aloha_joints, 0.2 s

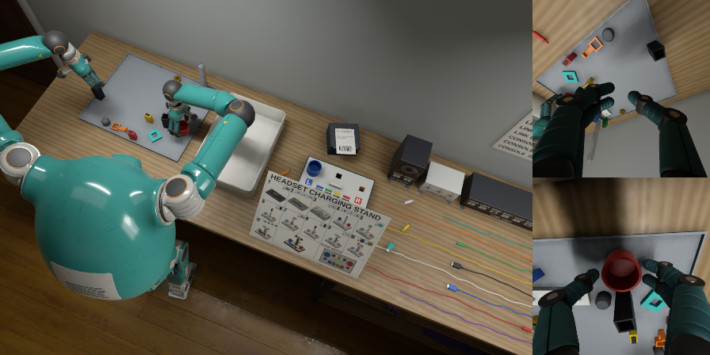R joints 98 44 -90 97 -92 71 87, 468 -72 52, 0 0 -100, -97 23 0, 61, tips 0 -40 146, 12 38 147, -12 38 146. L joints 104 81 -83 109 -77 69 91, 496 235 214, 17 -19 -97, 75 66 0, 18, tips 0 18 145, 12 -17 146, -12 -17 147. Torso joints 455. Base. Camera -345 -491 1492, 42 3 -91, 19 -98 6
[1.812, 1.417, -1.440, 1.901, -1.352, 1.205, 1.586, 0.15, 0.000, 0.018, 0.145, 0.012, -0.017, 0.146, -0.012, -0.017, 0.147, 1.713, 0.763, -1.575, 1.688, -1.598, 1.246, 1.520, 0.48, 0.000, -0.040, 0.146, 0.012, 0.038, 0.147, -0.012, 0.038, 0.146, 0.455, 0.000, 0.000, 0.000]

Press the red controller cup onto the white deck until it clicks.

[1.812, 1.417, -1.441, 1.901, -1.352, 1.204, 1.586, 0.14, 0.000, 0.018, 0.145, 0.012, -0.017, 0.147, -0.012, -0.017, 0.147, 1.712, 0.762, -1.576, 1.688, -1.599, 1.245, 1.520, 0.45, 0.000, -0.036, 0.146, 0.012, 0.034, 0.147, -0.012, 0.034, 0.146, 0.455, 0.000, 0.000, 0.000]
